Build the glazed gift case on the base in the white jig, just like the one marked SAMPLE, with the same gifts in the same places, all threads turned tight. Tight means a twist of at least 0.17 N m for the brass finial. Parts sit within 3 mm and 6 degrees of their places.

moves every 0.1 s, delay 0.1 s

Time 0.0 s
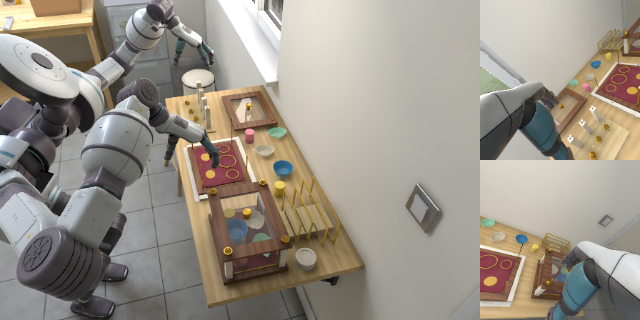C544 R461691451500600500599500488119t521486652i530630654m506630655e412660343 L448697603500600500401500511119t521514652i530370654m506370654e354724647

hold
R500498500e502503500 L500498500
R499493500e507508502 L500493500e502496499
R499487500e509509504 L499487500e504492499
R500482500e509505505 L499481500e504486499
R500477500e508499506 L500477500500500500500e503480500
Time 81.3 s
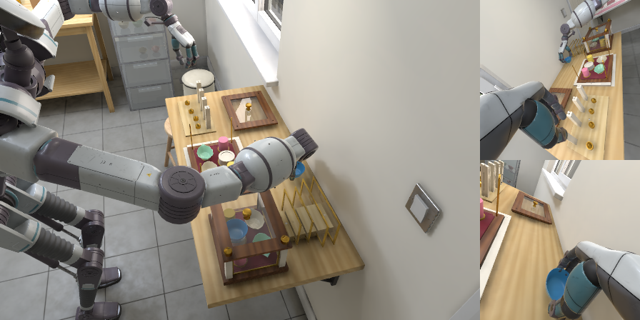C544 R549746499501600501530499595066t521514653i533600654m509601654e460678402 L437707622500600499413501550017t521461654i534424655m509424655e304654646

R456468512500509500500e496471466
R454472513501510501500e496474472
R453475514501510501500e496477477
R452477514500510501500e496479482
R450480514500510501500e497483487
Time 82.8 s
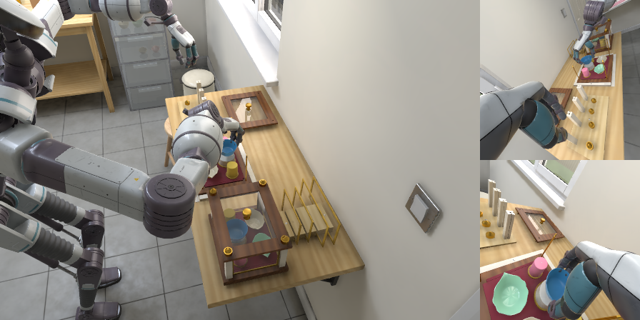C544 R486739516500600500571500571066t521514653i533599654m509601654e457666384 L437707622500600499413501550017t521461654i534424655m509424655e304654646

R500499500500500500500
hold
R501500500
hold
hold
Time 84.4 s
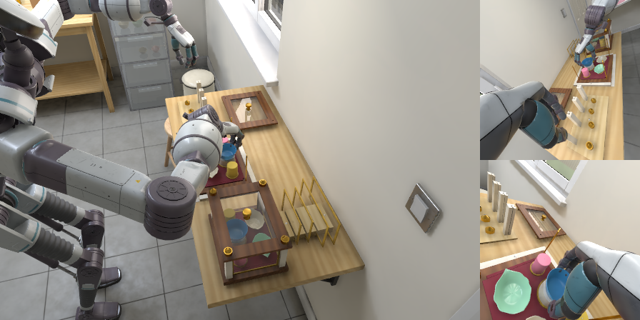C544 R486743517500600499571500570066t521514653i533599654m509600654e457669385 L437707622500600499413501550017t521461654i534424655m509424655e304654646

Rt500505500i500498500m500497500
Rt500499500i500500501m500499500
Ri500501500m500501500
hold
Rt500499500i500501499m500501500
Ri500502500m500501500
Rt500495500i500506500m500506500
Rt500493500i500509500m500509500
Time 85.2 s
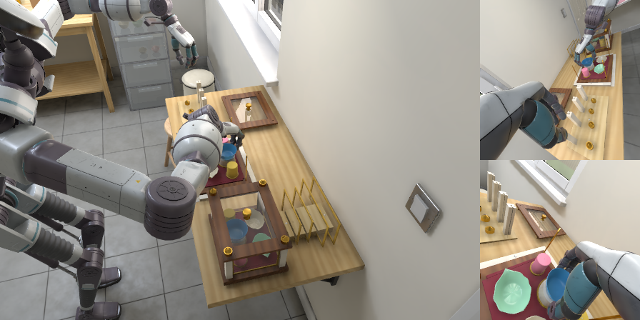C544 R486743516500600499571500570070t521511653i534602654m509602655e457669385 L437707622500600499413501550017t521461654i534424655m509424655e304654646

Rt500491500i500510500m500510500
Rt500495500i500507500
hold
hold
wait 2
R500488500
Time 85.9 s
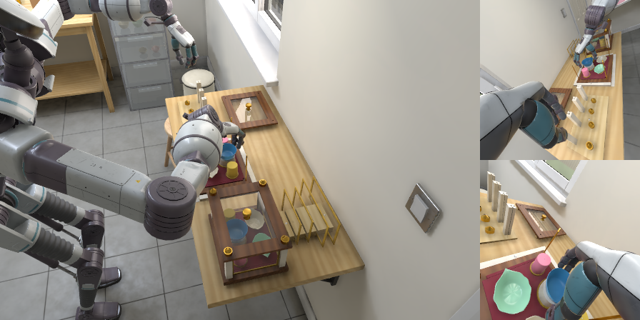C544 R486743516500600499571500570090t521503653i534613654m509613655e457669385 L437707622500600499413501550017t521461654i534424655m509424655e304654646

R500476500e502484500
R500471500
R499476500
R500486500
hold
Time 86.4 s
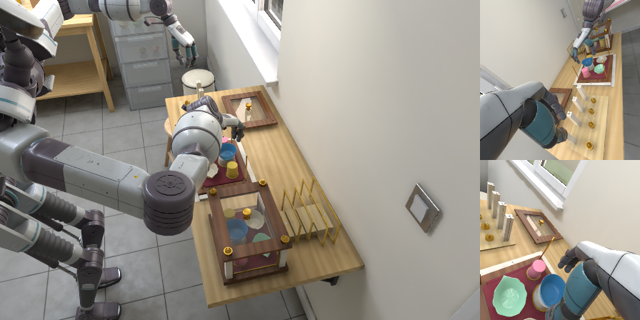C544 R485733517501600499571500570090t521503653i534613654m509613655e458663384 L437707622500600499413501550017t521461654i534424655m509424655e304654646

hold
hold
Li500499500
Lt500505501i499492502m499504497
Lt500521503i498475504m498517482
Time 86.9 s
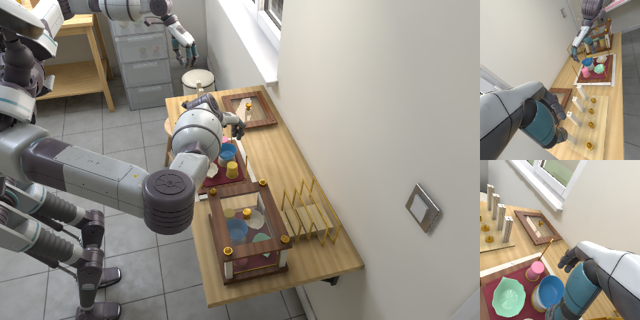C544 R486732516500600499571500570090t521503653i534613654m509613655e458663384 L437707622500600499413501550018t521461654i534423655m509424654e304654646

Lt500539501i495463502m498522461
Lt500544498i493459497m499515451
Lt501533495i490471494m501504461
Lm501500479
Lt500507498m501500491
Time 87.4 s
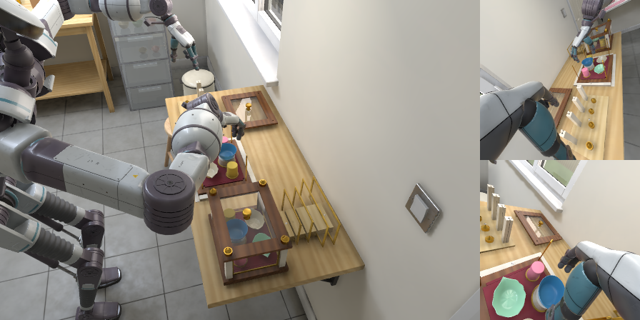C544 R486732516500600499571500570090t521503653i534613654m509613655e458663384 L437707622500600499413501550080t521509653i524374654m508445599e304654646

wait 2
Lm500500499
hold
Lt500497501i499502501
R500493497 L502502496500504500500t500491502i499511502
R501483491 L506504490500511500500t500488501i499515502
R504476478500499500500 L510506484500518500500t500487501i500515501e523504503
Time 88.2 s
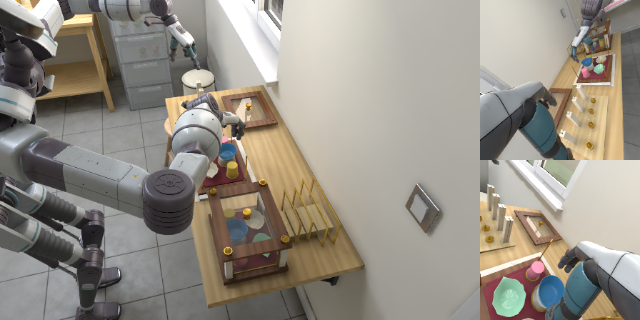C544 R486731516500600499571500570090t521503653i534613654m509613655e457662383 L437707622500600499415501552081t521511653i521374654m508445593e305654646

R506476464500498501500e487482466 L511508481500524500500t500489500i500511500e530507502
R506478455500497501500e481484457 L513508478500529500500t500490500i500510500
R507481451e477487454 L513508478500529500500t500489500i500511500
R507487449500498500500e475491456 L511509480500528500500t500489500i500511500
R507488448500497500500e472491456 L511508482500529500500t500489500i500511500
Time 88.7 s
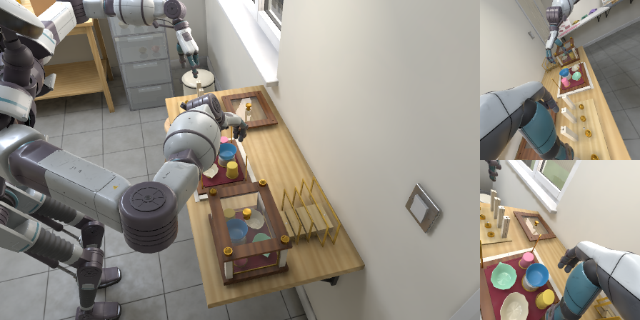C544 R488719497500600499569500572090t521503653i534613654m509613655e449655365 L443711612501600499445501584052t521492653i521395655m508445593e321659646

R506489448500497501500 L510508483501529501500t500490500i501511500
R508490448500497501500 L511507482501529501500t500491500i501511500
R508492448500497501500 L511508482500528501500t500491500i501505500
R507493448499497501500 L511507482500528501500t500490500i500505500
R507493448499497500500e468495468 L510507483501529500500t500499500i500504500m500500499
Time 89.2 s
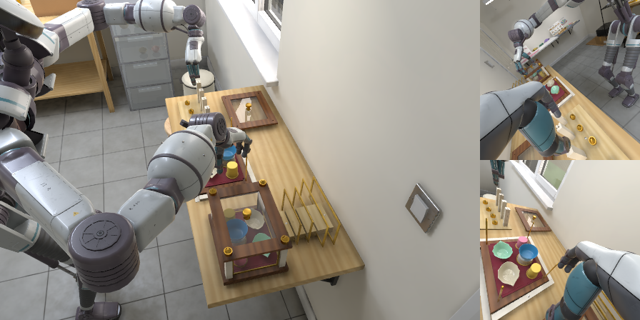C544 R491713469501600500565500576090t521503653i534613654m509613655e433652343 L449715602501600499496501600029t521477653i522411655m508445593e342665644

R507493448500497500500e467495470 L510507483501529500500t501495499i501510499m500500497e541506488
R507494447500497501500e467498472 L509508483501529501500t500499500i500501500m500500501e540504487
R507495447500497501500e468499475 L510507483501529501500t500498500i500501500m500500501
R507496447 L511508482501528501500t500499500i500496500
R508496448500498500500 L511508482501528500500i500498500
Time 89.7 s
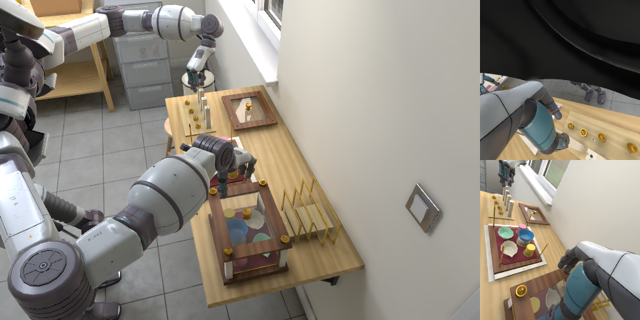C544 R494710441500600500560500580090t521503653i534613654m509613655e415651327 L454719593501600499548501588021t521472653i523416655m508446593e363669637

R507497448499497501500 L511508481501529500500e536501482
R507497448499497501500 L511508480501529500500e536488483
R507496447500497500500 L512508480502528500500e535478483
R507497446500497500500 L511509480502527500500e533476483
R507497447 L510507481501523500500e528477484
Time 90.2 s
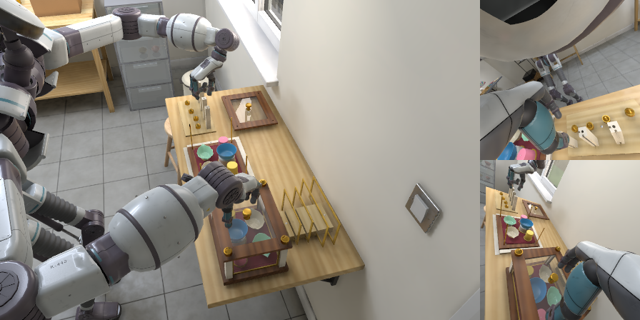C544 R498708413500600500555500583090t521503653i534613654m509613655e399651317 L460723583501600499586500551020t522471653i523414655m508446593e382666628

R506499448499498501500 L508506485500518500500e523481486
R507497449499497501500 L506503492500511500500e514487491
R507498450 L502502497e506495496
R506498457500499500500
R504498468500499500500
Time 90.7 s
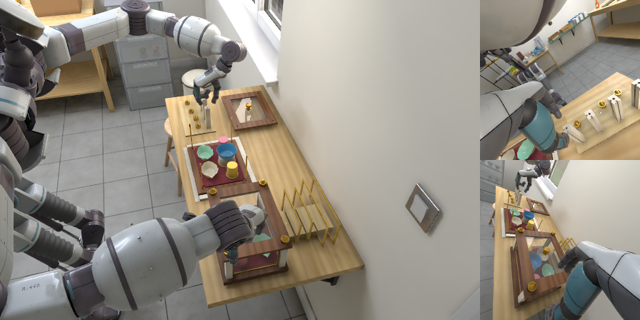C544 R502707385500600500551500586090t521503653i534613654m509613655e390651313 L464726576500600499597500526020t522471653i523414655m508446593e392658622

R502500481
R501500492
R500501499
hold
hold
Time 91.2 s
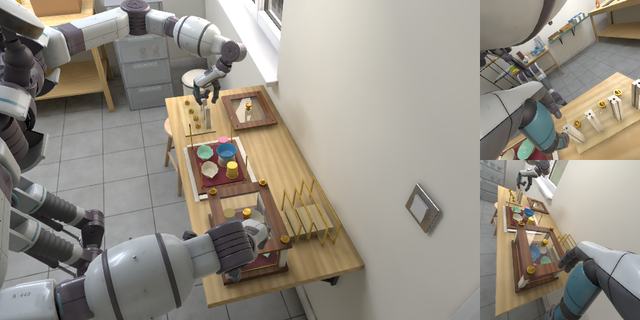C544 R503706375500600501551499586090t521503653i534613654m509613655e388651312 L464726576501600499597500526020t522471653i523414655m508446593e391658622

hold
L500507500e502495499
L501515501e503493498
L501519501501500500500e504498497
L501518501e502504498
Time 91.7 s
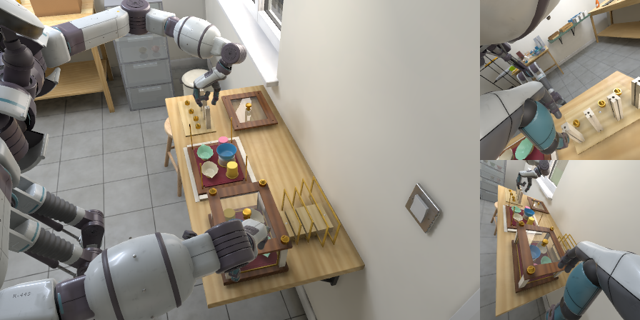C544 R502706375500600500551500586090t521503653i534613654m509613655e388651312 L464729576501600499597500526020t522471653i523414655m508446593e392656622

L500517500e501507499
L500514500e501506499
L500508500
hold
hold
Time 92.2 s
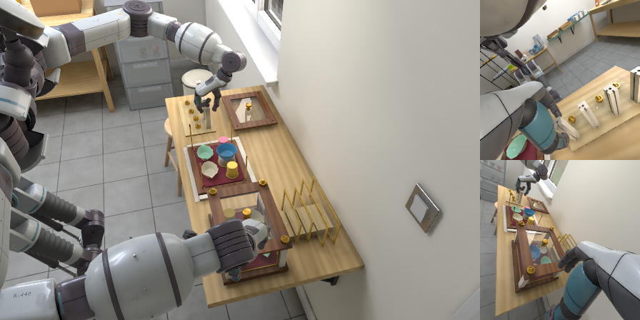C544 R503706376500600500551500586090t521503653i534613654m509613655e388651312 L464737576501600500597500526020t522471653i523414655m508446593e393658621

Lt500499500i500501500
Lt500495500i500504500
hold
Li500504500
Lt499496500i500504500
Li500504500
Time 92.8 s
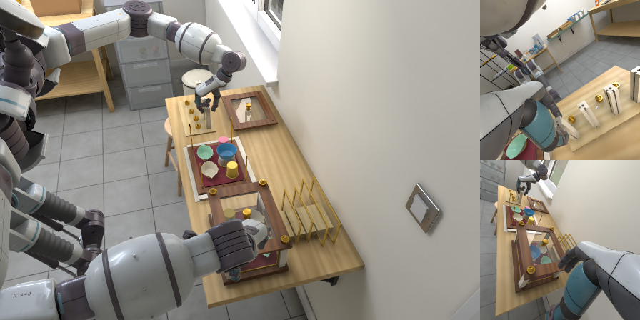C544 R502706376500600500551500586090t521503653i534613654m509613655e388651312 L464737576501600500597499526014t522466653i523418655m508446593e393659621

Lt500497500i501505500
Lt500496500i500505500
Lt500496500i500505500
Lt500496500i500505500
Lt500498499i500503499
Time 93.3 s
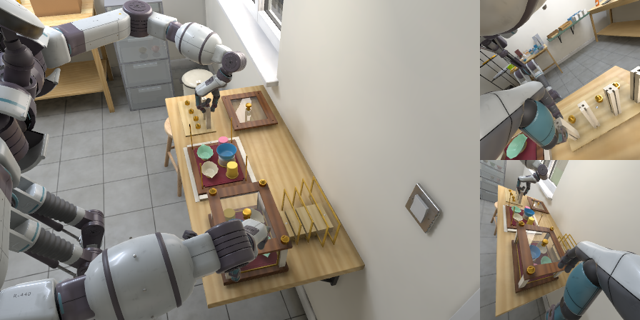C544 R502706376500600500551500586090t521503653i534613654m509613655e388651312 L464737576501600500597499526007t521462653i524424655m508446593e393659621

L500501500t501495498i501506498m500500497
L500499500t501493498i501507497m500501496
L500490500
L501480499500499500500t501492498i501507498m500500496
L503475493500493500500m500500496
